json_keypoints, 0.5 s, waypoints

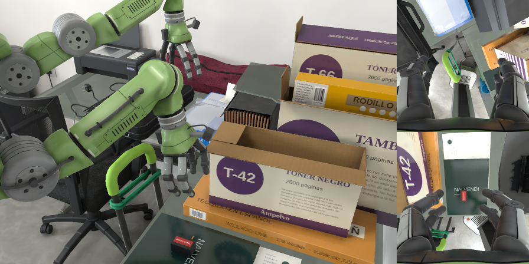R 515 -158 1003, 20 -20 -96, -71 -71 0, 71, tips 18 -43 147, 18 44 146, -18 43 146, -18 -44 146. L 635 262 1108, 7 -4 -100, 29 -96 5, 126, tips 18 74 147, 18 -74 147, -18 -74 147, -18 74 147. Camera 274 -805 1562, 31 79 -52, 93 -37 0
{"right": {"points": [491.4, -133.7, 1117.7, 547.4, -125.4, 1002.5, 482.8, -189.7, 1002.5], "thumb": [18.3, -43.5, 146.6], "index": [18.4, 43.7, 146.5], "middle": [-18.4, 43.5, 146.3], "ring": [-18.4, -44.1, 146.0]}, "left": {"points": [627.0, 266.7, 1227.4, 656.1, 192.5, 1111.6, 614.4, 332.3, 1103.8], "thumb": [18.4, 74.0, 146.6], "index": [18.4, -74.1, 146.5], "middle": [-18.4, -74.1, 146.5], "ring": [-18.4, 74.1, 146.5]}}

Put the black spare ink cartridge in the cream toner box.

{"right": {"points": [491.3, -133.9, 1000.1, 547.5, -125.4, 884.9, 482.6, -190.0, 884.8], "thumb": [18.3, -43.7, 146.6], "index": [18.4, 44.1, 146.5], "middle": [-18.4, 43.8, 146.3], "ring": [-18.4, -44.4, 146.0]}, "left": {"points": [626.9, 266.4, 1109.5, 656.0, 192.2, 993.8, 614.3, 332.0, 985.9]}}
